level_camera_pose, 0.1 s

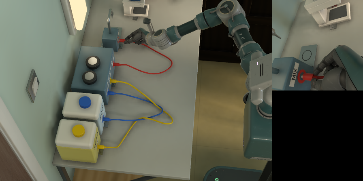R -118 1685 1344, -88 47 -5, 13 35 93, 0, tips 13 36 124, 16 57 126, 6 44 74, -10 40 66, -21 39 59. Base. Camera 1736, -4 85 53, 100 4 0
R471921586412547495513535593000t500500500i500500500m500500500r500500500l500500500 B500500500

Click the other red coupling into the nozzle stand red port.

R467919585412546494512535593000t502502500i500501500 B500500499
